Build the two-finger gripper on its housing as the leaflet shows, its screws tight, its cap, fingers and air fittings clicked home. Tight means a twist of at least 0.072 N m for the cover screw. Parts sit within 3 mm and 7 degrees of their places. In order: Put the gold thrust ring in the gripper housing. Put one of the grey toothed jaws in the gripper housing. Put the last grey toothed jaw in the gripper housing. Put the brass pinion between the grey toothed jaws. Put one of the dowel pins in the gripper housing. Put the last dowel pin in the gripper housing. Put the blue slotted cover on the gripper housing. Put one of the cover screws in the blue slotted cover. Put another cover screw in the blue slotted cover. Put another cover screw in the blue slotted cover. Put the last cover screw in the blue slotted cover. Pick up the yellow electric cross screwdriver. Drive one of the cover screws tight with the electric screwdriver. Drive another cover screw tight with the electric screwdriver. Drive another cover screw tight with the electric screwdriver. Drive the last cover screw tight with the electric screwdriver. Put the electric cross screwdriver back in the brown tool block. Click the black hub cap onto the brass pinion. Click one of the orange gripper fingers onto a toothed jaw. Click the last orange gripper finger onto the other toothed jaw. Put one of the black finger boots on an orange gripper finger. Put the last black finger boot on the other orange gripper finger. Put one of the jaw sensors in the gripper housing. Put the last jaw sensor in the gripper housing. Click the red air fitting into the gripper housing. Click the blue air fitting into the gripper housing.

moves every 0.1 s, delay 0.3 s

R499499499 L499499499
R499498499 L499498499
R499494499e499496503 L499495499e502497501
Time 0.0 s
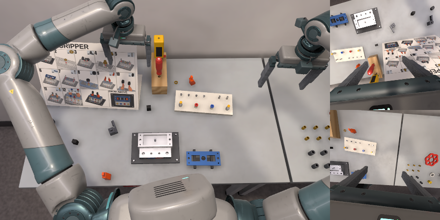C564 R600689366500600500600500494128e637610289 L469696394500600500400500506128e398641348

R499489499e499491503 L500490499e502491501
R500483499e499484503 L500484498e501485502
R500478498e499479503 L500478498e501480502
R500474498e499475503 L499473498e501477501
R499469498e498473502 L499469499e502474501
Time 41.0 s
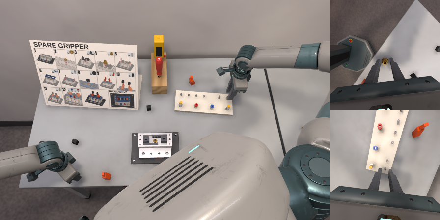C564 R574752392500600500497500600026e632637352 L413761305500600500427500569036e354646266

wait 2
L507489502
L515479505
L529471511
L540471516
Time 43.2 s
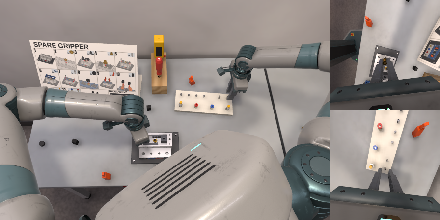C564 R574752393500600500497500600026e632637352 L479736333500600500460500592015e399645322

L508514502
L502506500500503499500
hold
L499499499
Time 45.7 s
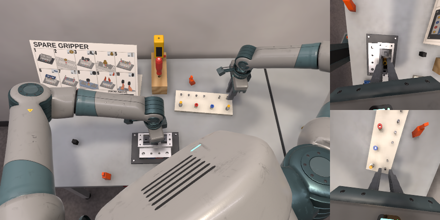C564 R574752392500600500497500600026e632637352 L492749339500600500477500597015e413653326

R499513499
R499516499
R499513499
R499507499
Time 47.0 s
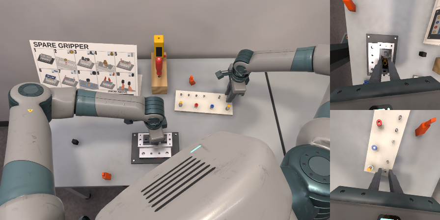C564 R574758393500600500497500600010e630640353 L492750339500600500477500597025e413653326

hold
hold
hold
R499490499 L499490498
R498480497 L497480498
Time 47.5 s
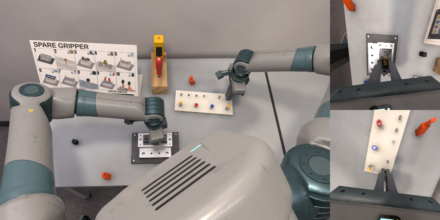C564 R574758392500600500497500600006e630640353 L492750339500600500477500597024e413653326

R489471490 L485470499500501500500
R477468480 L469470498
R464473470 L452477498500502500500e456474487
R455479464 L441487498500503500500e450478480
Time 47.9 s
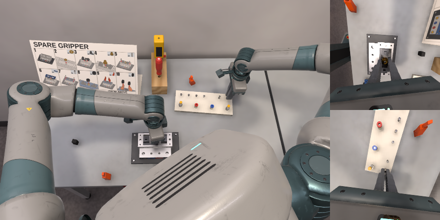C564 R574754392500600500497500600006e631639352 L492746339500600500477500597025e413652327

R451486461e480501515 L435497499500504500500e449483475
R450489460 L434502499e451487471
R451492459 L435505499500503500500
R450494458 L436506499500503500504
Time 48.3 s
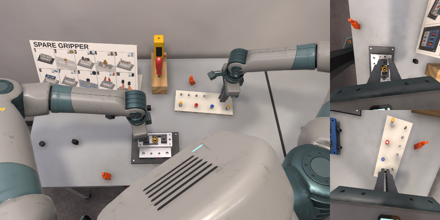C564 R564746384500600501497499600006e631636353 L478739338500600500479500598025e400644323

R450495458 L436508499500503500500
R450496458 L435509498500503500500
R450497459 L435510498500503500500
R450498459e453517518 L435511498500503500500e469491466
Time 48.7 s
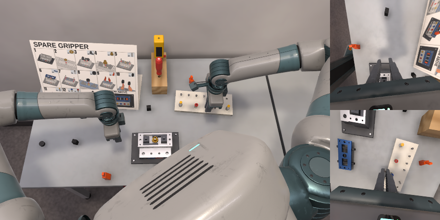C564 R547743371500600501497499600006e622638359 L456741339500600500483500599029e382639312

R451499460e450517517 L435512498500503501500
R453499461e449517515 L436511499500503501504
R457501464e452518511 L437512499500503501500
R463501468e457517507 L437512500501503500500
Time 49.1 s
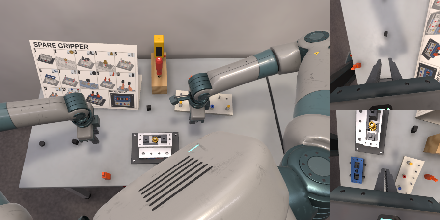C564 R527742355500600501497499600006e608644365 L431745338501600500487500599029e369637299

R470502474e463515504 L437513499501503500500
R477503479500500501500e472512502 L437513498501504500500
R486503487 L439513499
L440513499500503501500
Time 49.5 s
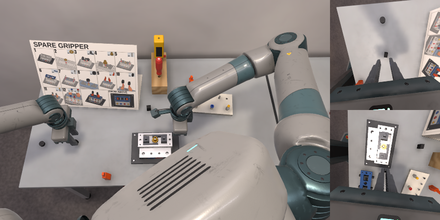C564 R513743343500600500497500600006e591650369 L408749338500600500491500600033e361635288

L446512499500503501500
L453511500500503501507
L462508499
L471506500
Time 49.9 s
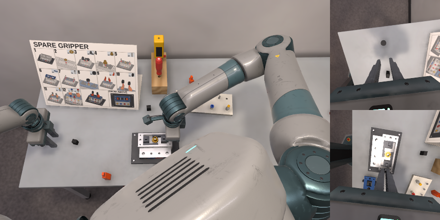C564 R507744339499600501497499600006e584654370 L387754338501600500495500600033e356635278

L482503500
hold
hold
hold
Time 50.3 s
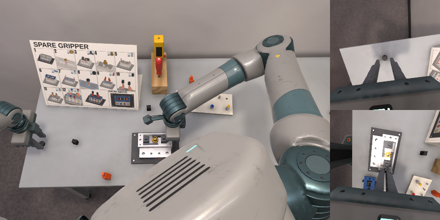C564 R507744339499600500497500600006e584654370 L374758338500600500497500600040e354636274

hold
hold
L501499499500501500500
hold
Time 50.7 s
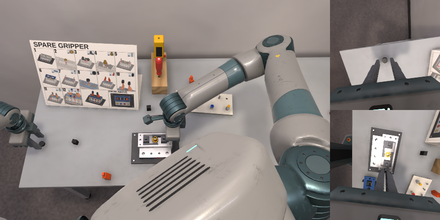C564 R508744339499600500497500600006e584653370 L372758338500600500497500600040e354637274

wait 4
R502499499 L502498499
R503500500 L503498499
hold
hold
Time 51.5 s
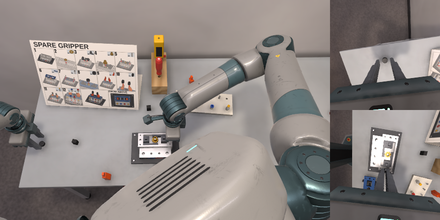C564 R507744339499600500497500600006e584653370 L372758338500600500498500600040e354637274

hold
R501499499
hold
R501500499
R501501499
R501503499499500499500
R501505500
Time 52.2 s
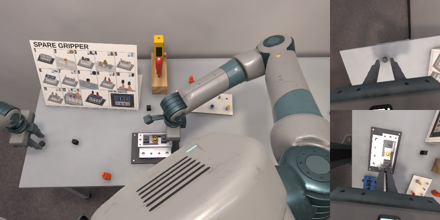C564 R508744339499600500497500600006e584653369 L373758338500600500498500600040e354637274

R501506500
R501506500
R501506499
R501507499
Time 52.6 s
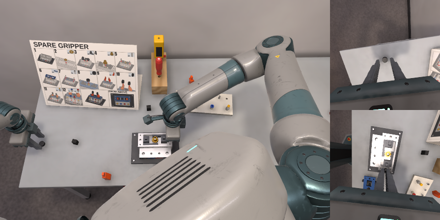C564 R508745339500600500497500600006e584654369 L373758338500600500498500600040e354637274

R501507499
R501507499
R501506499
R501505499
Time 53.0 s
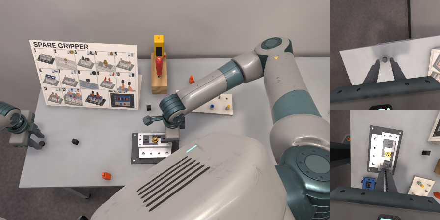C564 R508747339500600499497501600006e583655369 L373758338500600500498500600040e354637274

R501499499
hold
hold
hold
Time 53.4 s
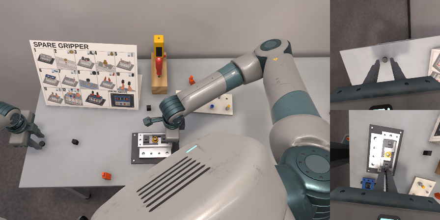C564 R508749339500600500497500600006e583656368 L373758338500600500498500600040e354637274

hold
hold
R501499499500500500510
R502499499500500500508
hold
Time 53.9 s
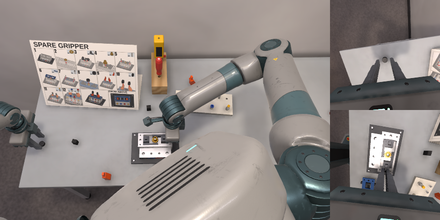C564 R508749339500600500497501600006e583656368 L373758338500600500498500600040e354637274

hold
hold
R501494500
R501486500
R509481508
